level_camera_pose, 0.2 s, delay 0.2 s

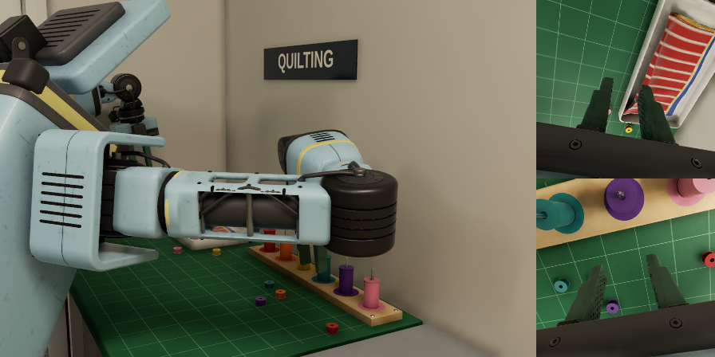R 85 334 1018, 12 99 7, 48 0 -88, 44. L -331 222 1473, 14 98 10, 83 -17 53, 28. Base. Camera 418, 0 17 99, 100 0 0
R521584504512599507548500412044 L417556618514598510583483553028 B500500500

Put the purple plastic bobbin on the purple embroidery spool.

R505587504512599506548500412044
